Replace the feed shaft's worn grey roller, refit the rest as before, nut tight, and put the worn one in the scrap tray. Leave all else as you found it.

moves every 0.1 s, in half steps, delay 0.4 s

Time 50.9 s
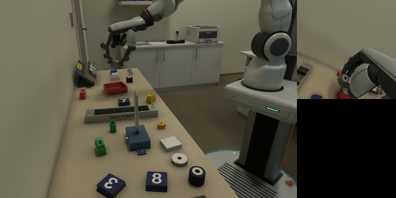C523 R468546457472596499404472502028t521541676i534590677m509590678r485561579l469560572e610446462

R471526579496530482500
R472536577497530480500
R474550571499528478500
R479558558499524478500
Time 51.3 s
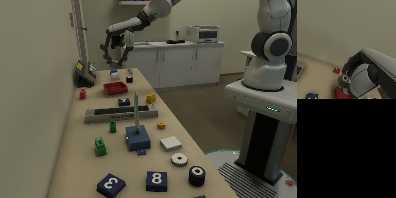C523 R466548465477597500404477513028t521541676i534590677m509590678r485561579l469560572e607447463

R486556538500516483500
R494546517501510492500
R501524504501504496500
hold
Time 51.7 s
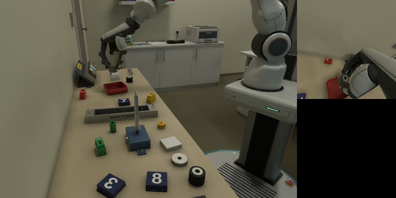C523 R460558480493600500406494534028t521541676i534590677m509590678r485561579l469560572e593452465

hold
R503498499
hold
hold
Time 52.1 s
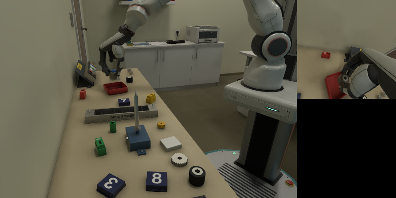C523 R459566484500600500408501540028t521541676i534590677m509590678r485561579l469560572e584456467

R503498499
hold
R501498498
hold
R503498499
hold
R508510503500498500500
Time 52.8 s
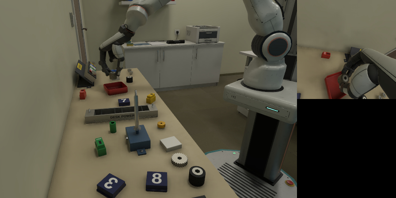C523 R459566484500600500408500540028t521541676i534590677m509590678r485561579l469560572e584456467

R517530506500494500500m500493498
R520552509499492502500
R516564508499492502500
R511560506500494500500
R506544502
